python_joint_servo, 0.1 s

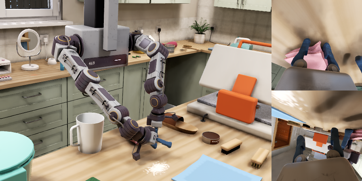R joints 70 9 71 25 10 -50 -145, 560 -55 52, 23 82 -53, -90 -3 -44, 72. L joints 93 -13 39 57 44 -28 -145, 440 29 15, 0 0 -100, 70 -72 0, 35. Torso joints 686. Base. Camera 1371 -933 671, -71 63 -31, 65 76 6
right.servo_j([1.214, 0.160, 1.243, 0.430, 0.177, -0.866, -2.533])
right.gripper.move(0.072)
left.servo_j([1.625, -0.221, 0.676, 0.993, 0.771, -0.495, -2.538])
left.gripper.move(0.035)
torso.move(0.686)
base.move(0.000, 0.000, 0.000)

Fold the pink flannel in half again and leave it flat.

left.servo_j([1.628, -0.220, 0.678, 0.996, 0.772, -0.495, -2.537])
left.gripper.move(0.030)
